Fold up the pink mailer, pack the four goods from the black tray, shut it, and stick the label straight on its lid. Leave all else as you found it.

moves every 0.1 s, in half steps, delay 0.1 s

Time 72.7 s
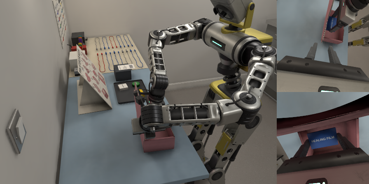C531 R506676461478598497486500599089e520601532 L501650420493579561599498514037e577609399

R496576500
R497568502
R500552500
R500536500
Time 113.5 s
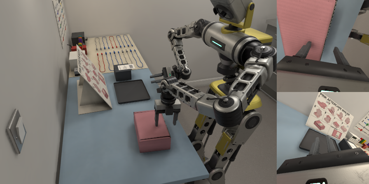C531 R512672566401509486484431570023e556626629 L525681466495600499599505513076e569619407

R491502603540494505500 L500504500
R488502603538494506500 L497474499
R488502603539494508500 L490444499500500500485
R489502604541494507500 L470436496500500500500
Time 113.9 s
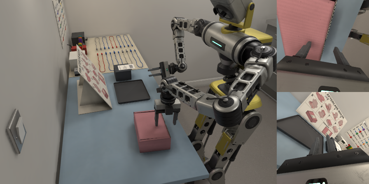C531 R509673591402507484486411543023e563606637 L524676466495600499599505513062e569617407

R489502604540494505500 L453448494501500497484
R487504601540494505500 L439458493500500496500e470470521
R485506597538494506500 L434460493500500496485
R479510585530494504500 L433460491
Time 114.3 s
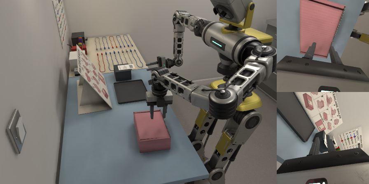C531 R507673610402508481489402517023e565599638 L514667464497600499599503513032e565612410

R472512568522496502500 L437462494501500497500
R464516554514498501500 L461476496
R460520547510500501500 L486492499
R460520543508500502500 L499500498
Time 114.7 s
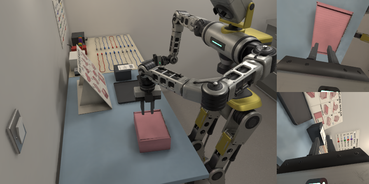C531 R499677626403509479491400501023e564601638 L504661463499600500599501513031e559608415

R463518537505500502500
R475512525504500500500
R490506510
hold
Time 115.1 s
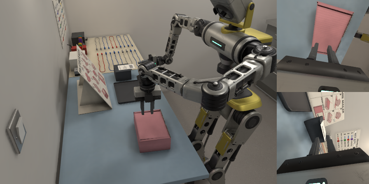C531 R493679631403509479491400498023e563604637 L504661463499600500599501513031e559608415

R500500500
hold
hold
R478500494
R457500489
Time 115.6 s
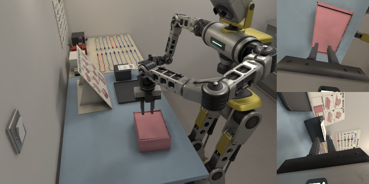C531 R493680631403509479491400498023e563604637 L504661463499600500599501513031e559608415

R449500487
R456500490500500500495
R472500495
R487502498
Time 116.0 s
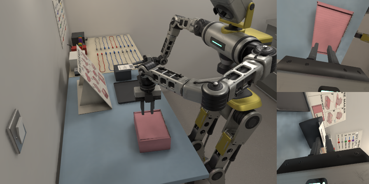C531 R483680629403509479491400498018e561607636 L504661463499600500599501513031e559608415

R495500498
hold
hold
R501500502500500500482
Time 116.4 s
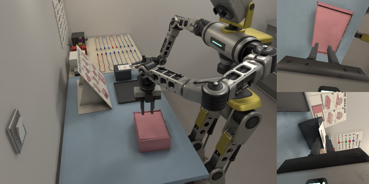C531 R482680629403509479491400498018e561607636 L504661463499600500599501513031e559608415

hold
hold
hold
R502502499
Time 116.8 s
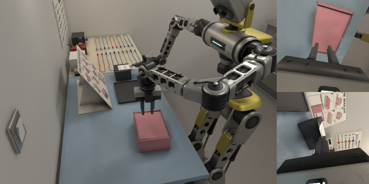C531 R482679629403508479492400498000e561607636 L504661463499600500599501513031e559608415

R502496499
R503484501
R507460501499500503500
R510446501499500507500
R507458501
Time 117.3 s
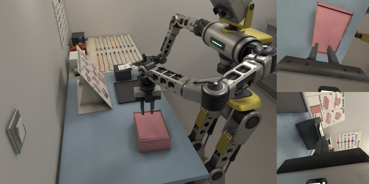C531 R483674629402507479493400498000e563601637 L504661463499600500599501513031e559608415

R503482501
hold
hold
R510482474499500503500
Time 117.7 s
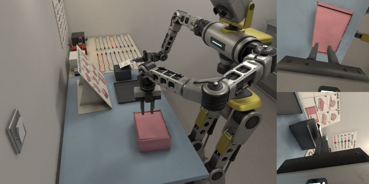C531 R484670629402506479495400498000e564600638 L504661463499600500599501513031e559608415

R522468444499502503500
R527474421
R529490404500502500500
R530498397499502498500
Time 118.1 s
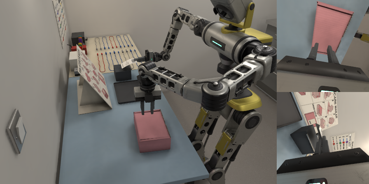C531 R488665619402505480496400499000e566595638 L504661463499600500599501513031e559608415

R530500397499502498500
R530500397499502498500
R530500397502502499500
R529500395502502499500
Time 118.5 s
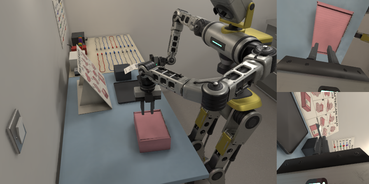C531 R495665594402506483494400499000e563601637 L504661463499600500599501513031e559608415

R530500397499502498500
R530498397499502498500e470566478
R530498397501502497500e462572469
R529498395502502499500e462584460
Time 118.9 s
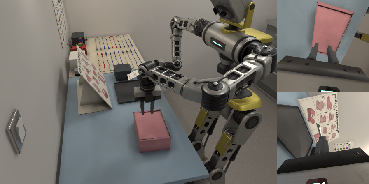C531 R501665574401507485493400499000e559611635 L504661463499600500599501513031e559608415

R529500395502502499500
R524500395499502498500
R517498395499502498500
R513498392
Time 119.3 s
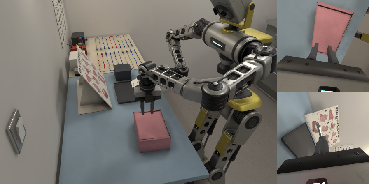C531 R507664552401509486492400499000e552630624 L504661463499600500599501513031e559608415

R509498392e472578408
R509498392e473568403
R508498390501498497500e479560397
R508498390
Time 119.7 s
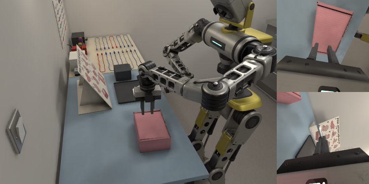C531 R510664529401509487491400499000e546648605 L504661463499600500599501513031e559608415

R509498392e512556397
R509502392499500498500
R511504393500500496500
R511502391
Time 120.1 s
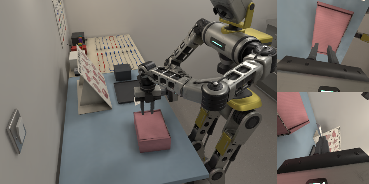C531 R512664505401511487489401499000e547659582 L504661463499600500599501513031e559608415

R510504394501498497500
R510506403501498497500
R510512415e512498418
R512524443499500498500
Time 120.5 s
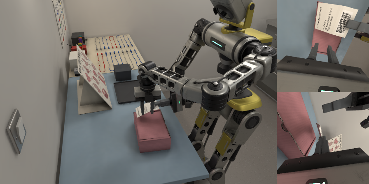C531 R514665483402513487487401498000e551663560 L504661463499600500599501513031e559608415

R512536473 L499502503
R511542491501498493500 L498520513
R511538499502498487500 L497538524
R509530500503498480500 L496548530
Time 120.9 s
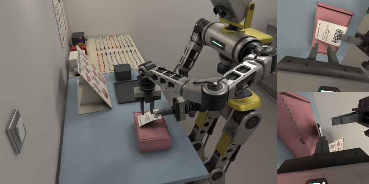C531 R516672475402515487485401498000e554663552 L504662464499600500599501513031e558609416

R507524501502500474500 L496548530
R503516501503500473500 L496546530
R501508502504500475500 L497542527
R500504500502500483500 L496528518
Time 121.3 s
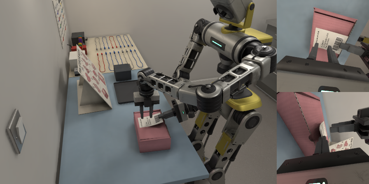C531 R518677475406532487469405496000e556664552 L503673470499600500599501513031e556614421

R500502500501500493500 L499512507
hold
hold
hold
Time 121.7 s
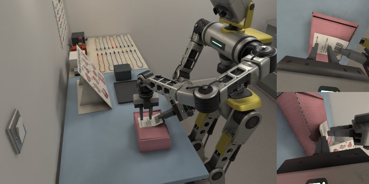C531 R518677475409539488461408495000e556664552 L503676473499600500599501513031e555616423

L500514500
L503528501
L503530501
L500522500
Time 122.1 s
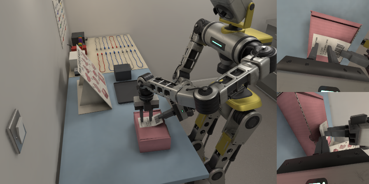C531 R518678475409539488461408495000e556664552 L503680473499600500599501513031e556618423

L500518500e502500499
R500494500499500503512
R500488500
R504482500500500500512
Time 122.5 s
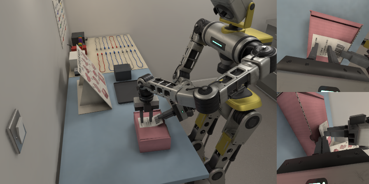C531 R517677475409539488462408495012e556664552 L503680473499600500599501513031e555617424

R531480503 L500512500
R552476512500500500500 L502506499
R547470540e545522528 L507486501500500500500
R532466569500500500509e559528557 L517468502
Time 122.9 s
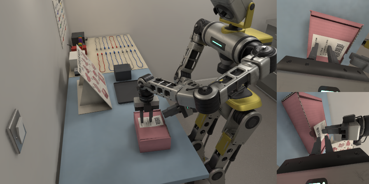C531 R525672477409539487461408495014e558665552 L503680473499600500599501513031e556617423

R513464585e537518571 L540472505
R496464584501502502516e509506570 L557496507
R479464582e505502571 L543520504
R470466583501500502516e506498572 L517530502
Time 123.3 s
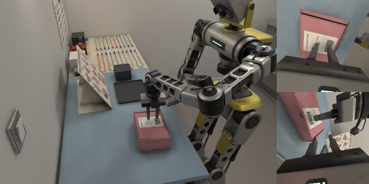C531 R526664496409539487461408495039e566669569 L512678474498600500599502513031e559617418

R464466584 L504528503
R465466581500500500515 L500522500
R466464578500502500500 L500514500
R468468570
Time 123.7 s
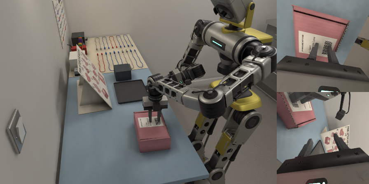C531 R519656514409539487461408495070e564666585 L513681474497600500599503513030e559618419

R478480547
R490492519
hold
hold
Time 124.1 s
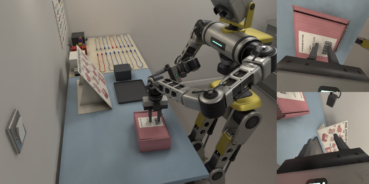C531 R516653520409539488461408495070e563664591 L513681474497600500599503513030e559618418

R497502499
hold
L501494497
L501460497
L500430484500500500508
L505428463500500500500
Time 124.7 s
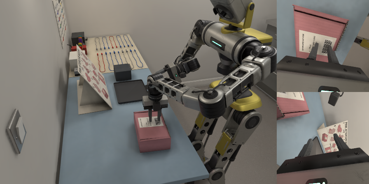C531 R515653520409539488461408495070e562664591 L513675474498600500599502513031e559615417

L506442442499500498518
L509454429
L510456423500500500511
L511458421
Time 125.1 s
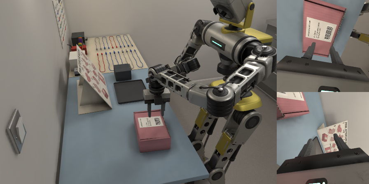C531 R516653520409539488461408495070e562664591 L514664463498600499599502513049e564610410

L509458422500500500511
L508460424e542470461
L506468442e529478475
L504484470e517488486
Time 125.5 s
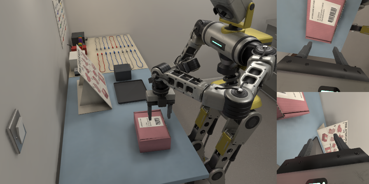C531 R516653520409539488461408495070e562664591 L517655446498600500599502513071e573605400

L501496490e503500498
hold
hold
hold
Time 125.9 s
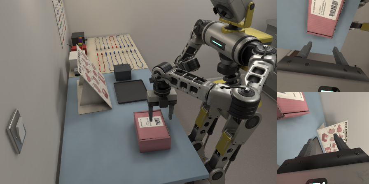C531 R516653520409539488461408495070e563663591 L517653442498600500599502513071e575604399

hold
hold
hold
hold
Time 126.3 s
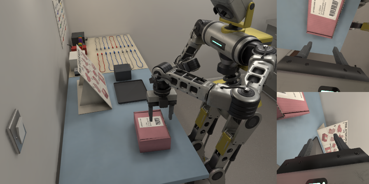C531 R516653520409539488461408495070e563663591 L517653442498600499599502513071e575604399

hold
hold
hold
hold
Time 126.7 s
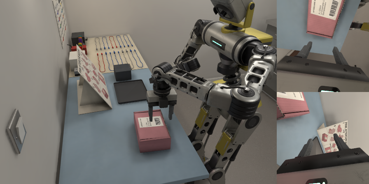C531 R516653520409539488461408495070e563663591 L517653442498600499599502513071e575604399

done
